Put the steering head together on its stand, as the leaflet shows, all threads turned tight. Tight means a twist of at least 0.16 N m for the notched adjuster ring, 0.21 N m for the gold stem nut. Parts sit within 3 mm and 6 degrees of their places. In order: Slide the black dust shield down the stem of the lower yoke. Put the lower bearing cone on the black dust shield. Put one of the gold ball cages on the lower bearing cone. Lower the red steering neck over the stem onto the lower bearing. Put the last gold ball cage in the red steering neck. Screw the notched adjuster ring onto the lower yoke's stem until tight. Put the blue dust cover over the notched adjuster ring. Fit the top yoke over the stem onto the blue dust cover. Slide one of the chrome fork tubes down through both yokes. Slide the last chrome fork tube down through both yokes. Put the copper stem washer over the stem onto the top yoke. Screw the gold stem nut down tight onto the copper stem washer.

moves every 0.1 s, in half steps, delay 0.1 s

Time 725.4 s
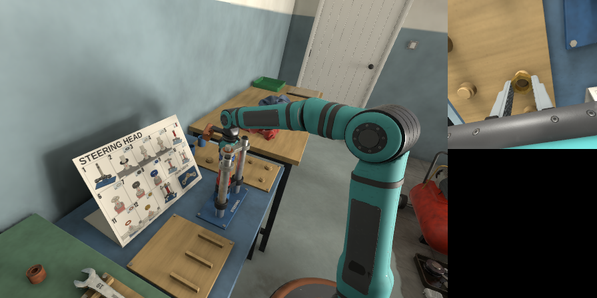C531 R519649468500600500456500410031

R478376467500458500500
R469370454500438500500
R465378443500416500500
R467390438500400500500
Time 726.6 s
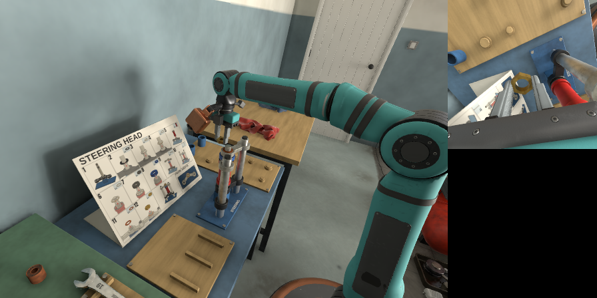C531 R509608445500600501584500446031

R497438434499386499500
R500436428499386499500
R506432415499386499500
R514430406500390500500
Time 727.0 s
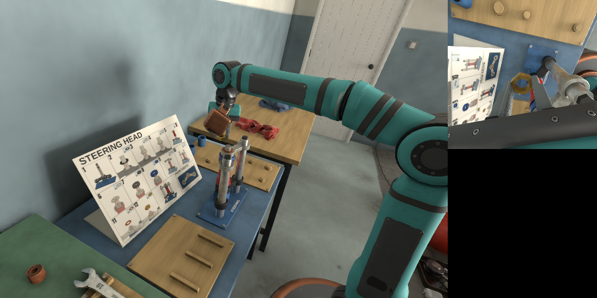C531 R508599434500600501600500506031

R525434394500402500500
R532446395500420500500
R530474415499444499500
R524498443499464499500
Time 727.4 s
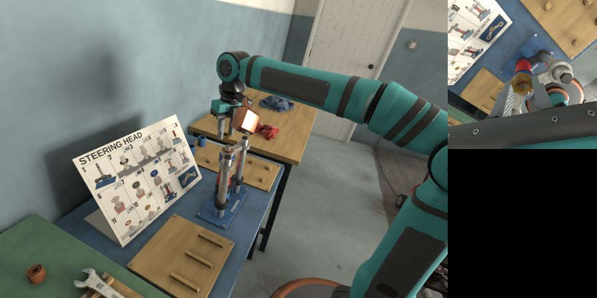C531 R512589417500600501581500558031

R515510471
hold
R505502494500496500500
hold
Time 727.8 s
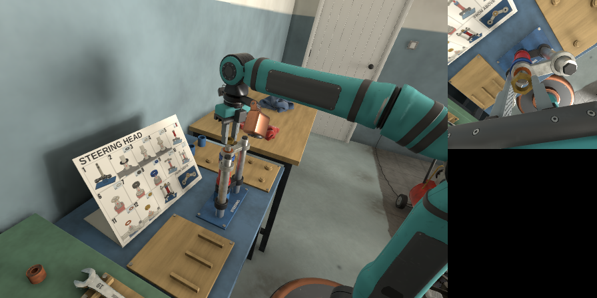C531 R514590413500600500577500564031

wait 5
R503498500
hold
hold
R503504500
R503510500
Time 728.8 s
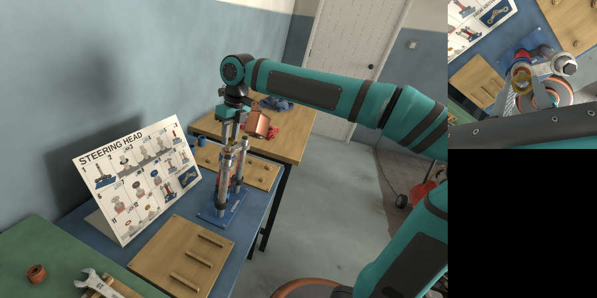C531 R514590413500600500576500565031

R503516500
R501518499
R501518499
R501520499
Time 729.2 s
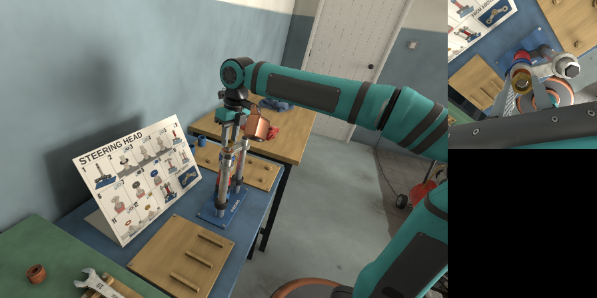C531 R514593413500600500576500565031

R501518499
R503516500
hold
hold
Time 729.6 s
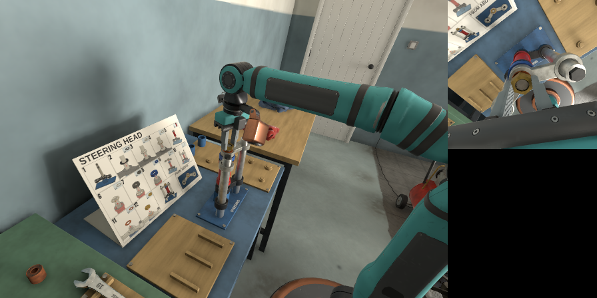C531 R514596413500600500576500565031

hold
R503500500500546500500
R501500499500590500500
R500500500499628501500
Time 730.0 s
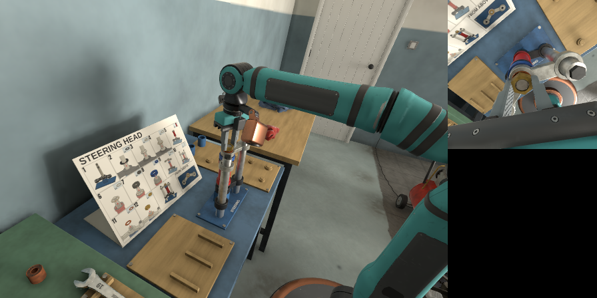C531 R514596413500600500586500550031

R501500501500640503500
R501500501501646501500
R501500501501648501500
R501500501501648501500
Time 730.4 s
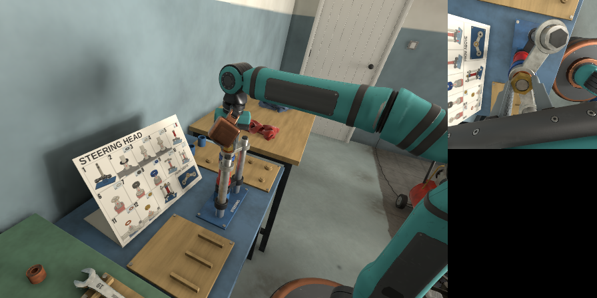C531 R514596413500600500599500486031

R501500501501648501500
R503500500501648501500
R504500501501648501500
R504500501501648501500
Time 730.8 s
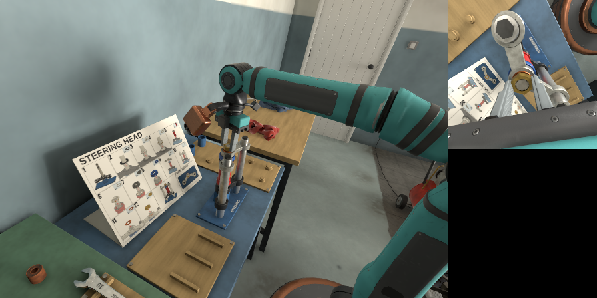C531 R514596413500600500559500419031

R504500501501648501500
R504500501501648501500
R504500501500650500500
R506500500500650500500
